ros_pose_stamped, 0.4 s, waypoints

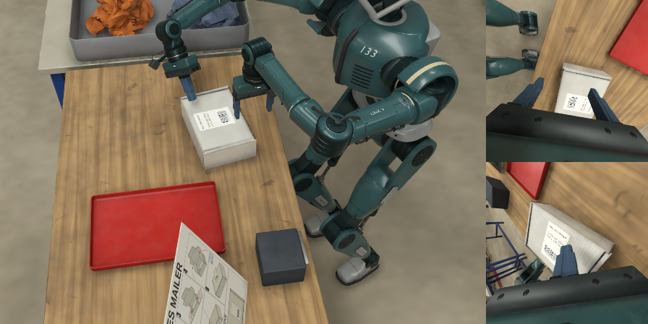R 514 -244 926, -5 58 -81, 48 -70 -52, 0. L 408 -42 998, 3 0 -100, 99 -13 3, 86. Base. Camera 947 946 2112, -29 -57 -77, -89 45 0
right_pose: {position: {x: 0.5143, y: -0.2441, z: 0.9259}, orientation: {x: -0.920, y: -0.246, z: -0.055, w: 0.300}}
right_gripper: {position: 0.0000}
left_pose: {position: {x: 0.4084, y: -0.0417, z: 0.9978}, orientation: {x: 0.751, y: 0.660, z: 0.010, w: 0.011}}
left_gripper: {position: 0.0855}
base: {forward: 0.0000, left: 0.0000, turn_left: 0.000}

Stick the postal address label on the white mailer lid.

right_pose: {position: {x: 0.5214, y: -0.2087, z: 0.8971}, orientation: {x: -0.920, y: -0.245, z: -0.056, w: 0.300}}
right_gripper: {position: 0.0004}
left_pose: {position: {x: 0.4085, y: -0.0417, z: 0.9978}, orientation: {x: 0.751, y: 0.661, z: 0.009, w: 0.009}}
left_gripper: {position: 0.1095}
base: {forward: 0.0001, left: -0.0001, turn_left: 0.000}
